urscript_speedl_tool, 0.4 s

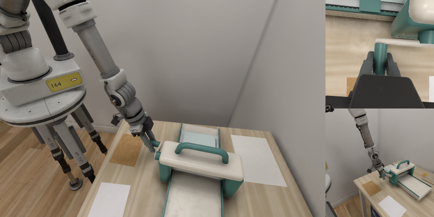R -42 493 359, 34 94 -9, -24 0 -97, 22. Camera 550, -1 65 76, 100 1 0

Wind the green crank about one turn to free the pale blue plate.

speedl(in_tool([-0.025, 0.112, 0.065, 0.00, 0.00, 0.00]), a=5)
rq_move(195)
